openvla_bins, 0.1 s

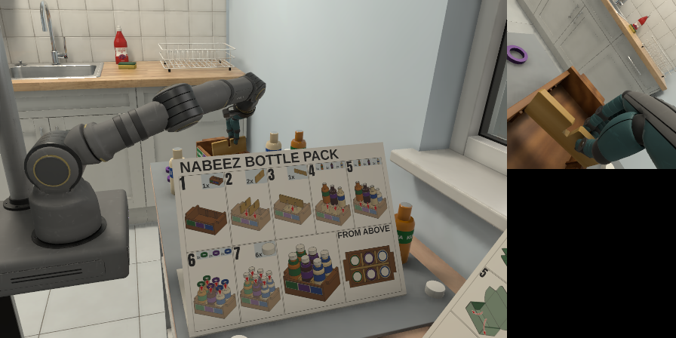R -59 -90 1279, 3 91 42, -44 -37 82, 3, tips 13 31 104, 18 46 105, 4 46 105. Base. Camera 540, 2 -92 -39

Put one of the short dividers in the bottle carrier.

128 130 129 127 127 130 0 128 128 128 128 128 128 128 128 128 128 128 128
